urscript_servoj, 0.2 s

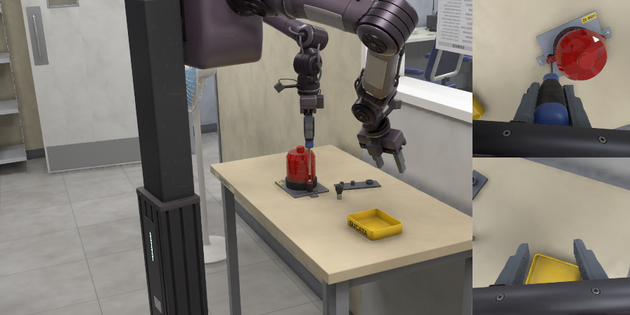R joints 54 71 -101 115 -15 -34 -89, 427 -249 944, 49 13 -86, 25 -97 0, 55. L joints 77 23 -106 102 -71 -16 131, 381 51 977, 0 0 -100, 61 80 0, 29. Torso joints 920. Base. Camera -651 -1378 1476, 45 84 -31, 87 -49 -5
servoj([0.9376, 1.2463, -1.7694, 2.0075, -0.2679, -0.5934, -1.5464]) # right
rq_move(126) # right
servoj([1.3468, 0.3928, -1.8543, 1.7719, -1.2472, -0.2804, 2.2842]) # left
rq_move(188) # left
set_torso([0.920])
set_base([0.000, 0.000, 0.0000])

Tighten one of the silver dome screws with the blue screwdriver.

servoj([0.9347, 1.2418, -1.7714, 2.0015, -0.2620, -0.5926, -1.5493]) # right
servoj([1.3433, 0.3856, -1.8741, 1.7550, -1.2247, -0.2801, 2.2898]) # left
rq_move(255) # left
set_torso([0.922])
set_base([0.000, 0.000, -0.0001])
